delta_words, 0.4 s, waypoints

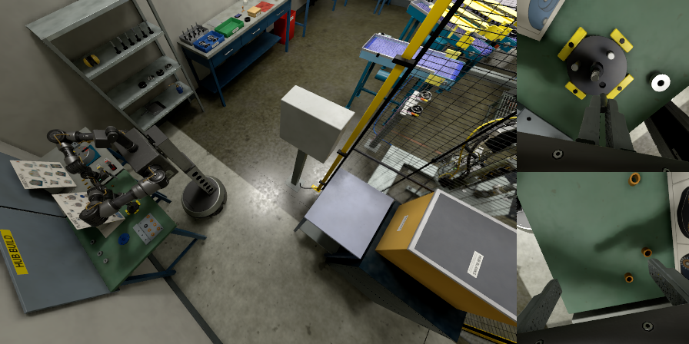R -1383 1269 554, 0 100 0, -65 0 -76, 110. L -1168 1294 374, 0 100 0, 18 0 98, 8. Base. Camera 2245, -8 90 43, 100 9 0

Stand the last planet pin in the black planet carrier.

R right 0 L down 44 near 1 tipaway 0 close 8 B500500500
